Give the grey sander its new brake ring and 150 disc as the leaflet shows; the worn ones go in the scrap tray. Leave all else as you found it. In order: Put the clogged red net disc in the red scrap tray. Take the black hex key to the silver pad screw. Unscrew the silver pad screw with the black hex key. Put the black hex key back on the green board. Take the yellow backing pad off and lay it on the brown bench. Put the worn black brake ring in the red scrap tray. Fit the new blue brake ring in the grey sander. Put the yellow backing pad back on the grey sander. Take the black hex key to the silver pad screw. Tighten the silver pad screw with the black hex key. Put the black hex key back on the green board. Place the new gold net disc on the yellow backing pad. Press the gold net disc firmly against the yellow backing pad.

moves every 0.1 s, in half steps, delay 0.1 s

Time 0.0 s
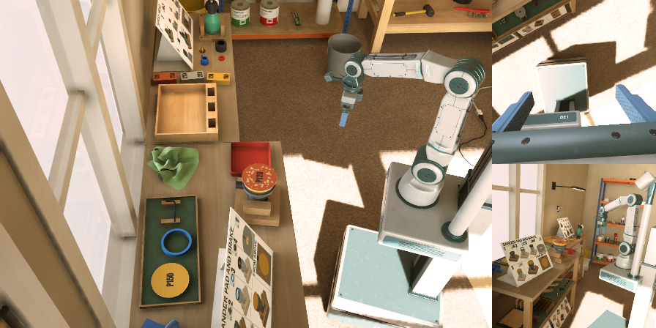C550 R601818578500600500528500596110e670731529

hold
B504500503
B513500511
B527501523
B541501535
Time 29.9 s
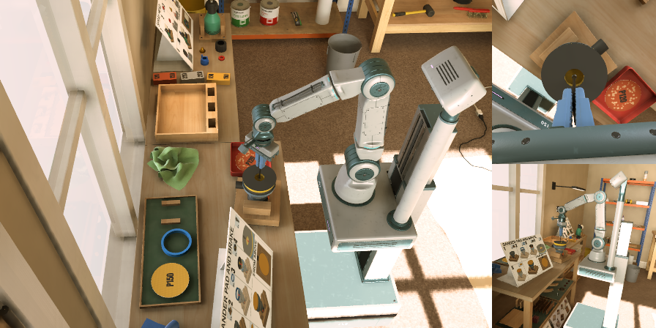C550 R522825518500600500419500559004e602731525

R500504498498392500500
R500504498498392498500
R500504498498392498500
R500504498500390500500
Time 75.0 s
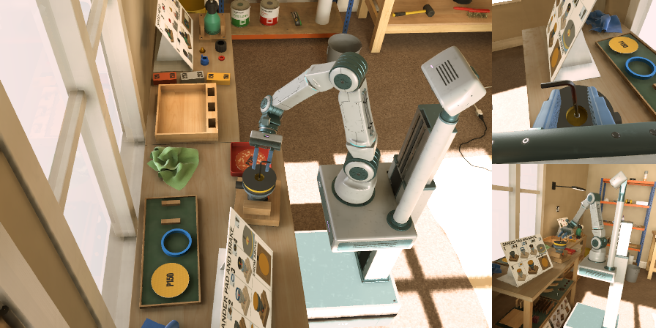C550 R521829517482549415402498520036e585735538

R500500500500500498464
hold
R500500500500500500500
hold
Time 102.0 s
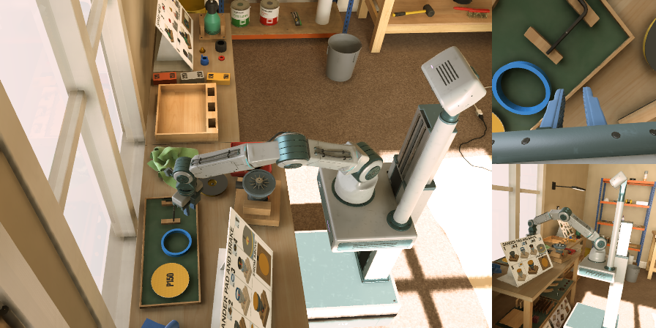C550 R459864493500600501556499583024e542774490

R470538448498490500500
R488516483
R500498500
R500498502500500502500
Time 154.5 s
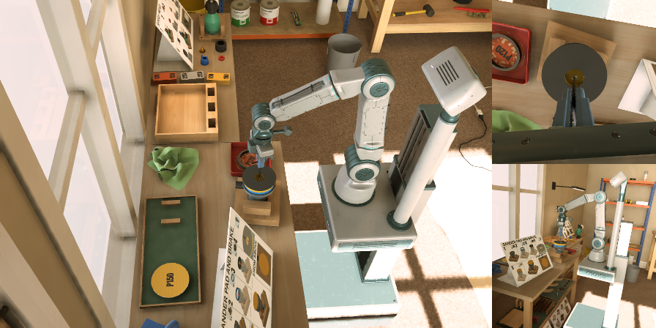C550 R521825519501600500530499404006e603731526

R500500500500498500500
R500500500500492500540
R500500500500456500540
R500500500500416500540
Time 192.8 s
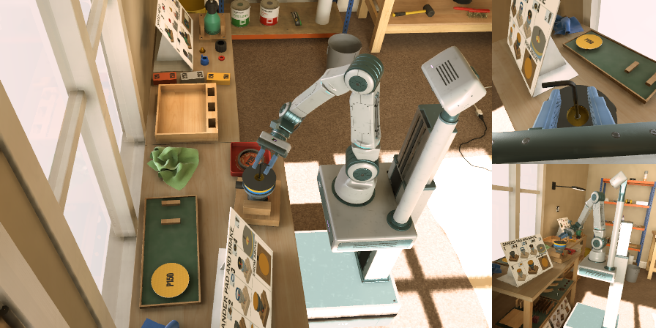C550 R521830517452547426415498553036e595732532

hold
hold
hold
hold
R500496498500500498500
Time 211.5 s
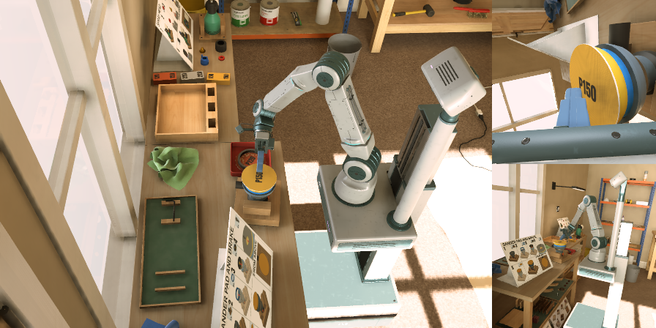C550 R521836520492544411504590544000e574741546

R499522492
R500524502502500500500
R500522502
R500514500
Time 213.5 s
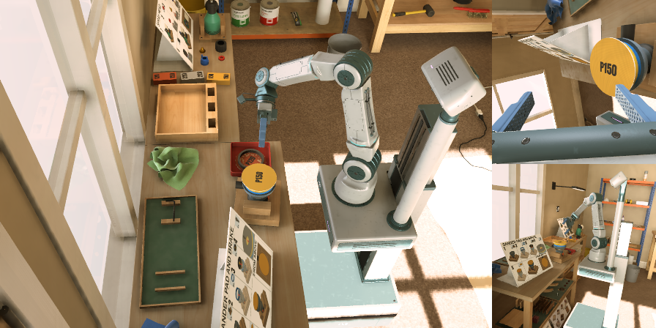C550 R522812533492550414504586550110e589735540

hold
hold
hold
hold
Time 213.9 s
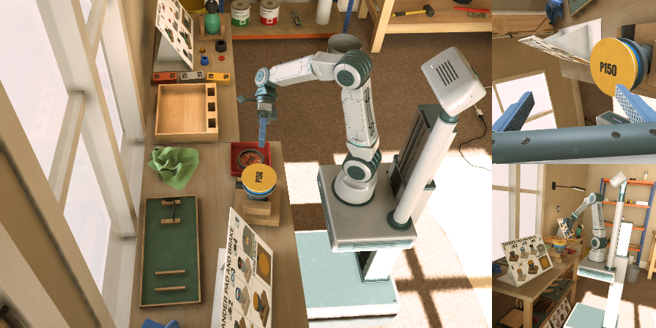C550 R522812533492550414504586550110e589735540

hold
hold
hold
hold
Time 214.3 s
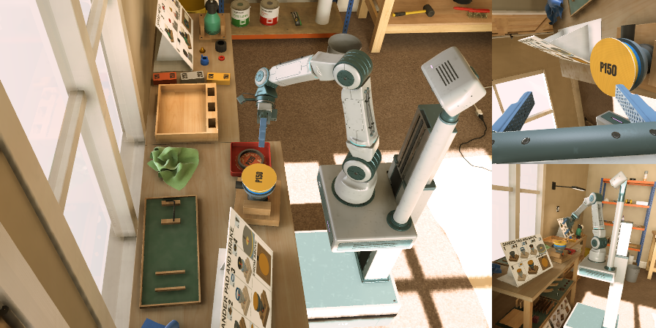C550 R522812533492550414504586550110e589735540

done
